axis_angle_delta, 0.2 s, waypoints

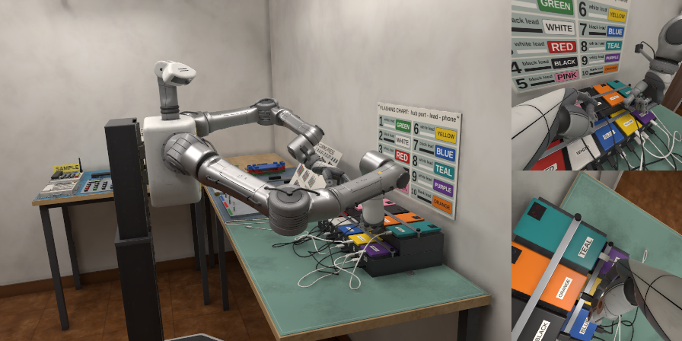R 630 -337 119, 10 77 -63, -14 -62 -78, 0, tips 19 44 122, 20 58 124, 7 49 68, -11 47 60. L 584 -194 169, -13 -57 -81, -97 23 0, 0, tips 27 -86 102, 31 -119 131, 6 -43 70, -10 -41 63. Base. Camera -4 -1508 633, 22 95 -24, 97 -24 -5

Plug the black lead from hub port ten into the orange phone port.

right position: 0.6 0.0 0.0; rotation: -0.01 -0.68 -0.73 0.1; gripper: 0.0; thumb: 0.0 0.7 -0.3; index: 0.1 -0.7 -0.4; middle: 0.0 0.0 0.0; ring: 0.0 0.0 0.0
left position: 0.1 0.0 0.0; thumb: 0.0 0.0 0.1; index: 0.0 0.0 0.0; middle: 0.1 0.0 -0.1; ring: 0.0 0.0 0.0
base: 0.0 0.0 0.0
